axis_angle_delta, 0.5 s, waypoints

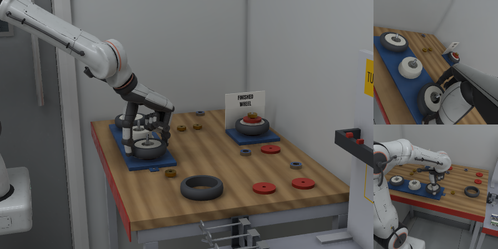R 510 -45 47, -2 0 -100, 91 42 -2, 66, tips 21 8 177, 21 126 178, 9 64 89, -15 61 79, -31 60 72. Base. Camera 220 -1579 590, 24 92 -30, 97 -26 -2

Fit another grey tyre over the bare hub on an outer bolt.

position: 0.3 -0.8 2.8; rotation: 0.01 0.03 1.00 1.0; gripper: 7.0; thumb: 0.0 -0.3 0.0; index: 0.0 0.3 0.0; middle: 0.0 0.0 0.0; ring: 0.0 0.0 0.0; little: 0.1 0.0 0.0
